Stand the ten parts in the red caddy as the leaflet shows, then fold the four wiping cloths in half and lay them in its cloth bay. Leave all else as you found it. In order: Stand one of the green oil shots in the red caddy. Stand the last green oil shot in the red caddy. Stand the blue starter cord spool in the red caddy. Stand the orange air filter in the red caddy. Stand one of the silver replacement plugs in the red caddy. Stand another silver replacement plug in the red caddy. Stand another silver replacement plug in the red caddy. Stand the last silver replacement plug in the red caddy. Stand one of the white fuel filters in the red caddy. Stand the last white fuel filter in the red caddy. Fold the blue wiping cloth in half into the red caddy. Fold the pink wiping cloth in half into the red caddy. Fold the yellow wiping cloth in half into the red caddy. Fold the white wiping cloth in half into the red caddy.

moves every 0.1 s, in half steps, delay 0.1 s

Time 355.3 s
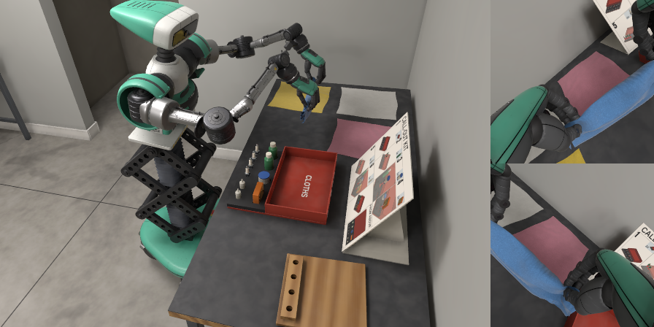C539 R552695580503600509599498490000t516542623i521558626m504557625r487552622l472553609e473673515 L565695624497600491410501543000t517458623i523443626m504443625r488450622l472448609e493683696

R452486513 L451488514501500498500
R518486495 L516486494
R542498488 L544496487
R529506491
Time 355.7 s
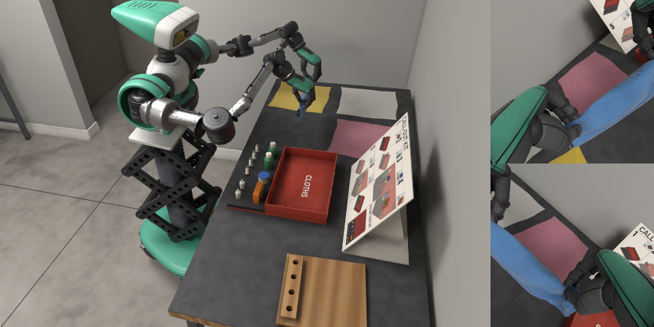C539 R550693580503600508599498490000t516542623i521558626m504557625r487551622l472553609e473673515 L563693624498600491410502543000t517458623i523443626m504443625r488450622l472448609e492683697

hold
R496496502
hold
hold
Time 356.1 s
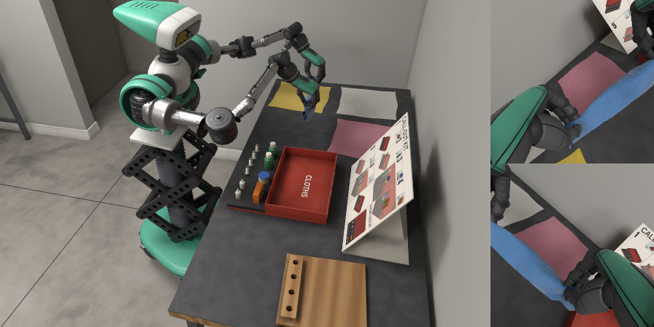C539 R551693580503600508599498490000t516542623i521558626m504557625r487551622l472553609e473673515 L563693624498600492410502543000t517458623i523443626m504443625r488450622l472448609e493683696

R500500500
L500502500
hold
R497498500
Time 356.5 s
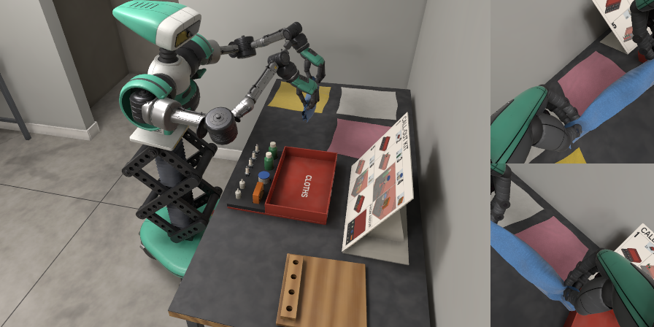C539 R551694580503600508599498490000t516542623i521558626m504557625r487551622l472553609e473673515 L564694624498600492410502543000t517458623i523443626m504443625r488450622l472448609e493683697

hold
hold
hold
hold
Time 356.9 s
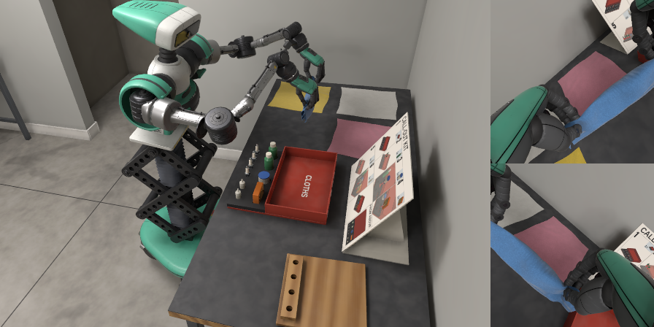C539 R551693580503600508599498490000t516542623i521558626m504557625r487551622l472553609e473673515 L563694624498600492410502543000t517458623i523443626m504443625r488450622l472448609e493683697

R502504501 L500504500
R503510500 L503510500
R507522497 L508520499
R511532495 L512530496
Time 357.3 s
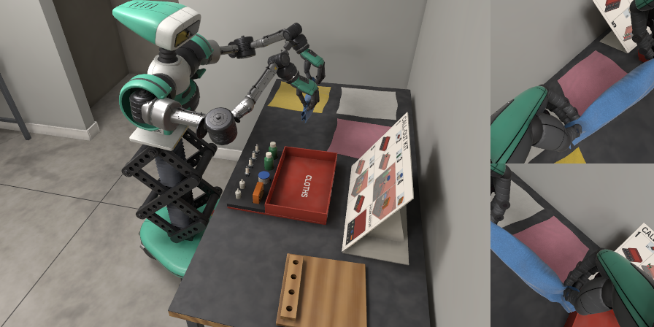C539 R551696580503600508599498490000t516542623i521558626m504557625r487551622l472553609e473674515 L564696624498600492410502543000t517458623i523443626m504443625r488450622l472448609e492684697

R516544494 L516542494e497508500
R521552495 L517552493
R521558495 L520558492
R521560495e499520502 L522562493
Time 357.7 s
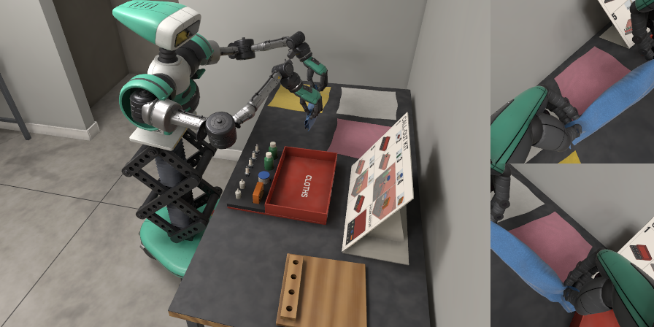C539 R555707579503600508599498490000t516542623i521558626m504557625r487551622l472553609e473679515 L568706623498600492410502543000t517458623i523443626m504443625r488450622l472448609e492687696

R522562493 L522562493
R522560493 L522560493498500499500
R518560495 L517562493
R512562496 L511562498
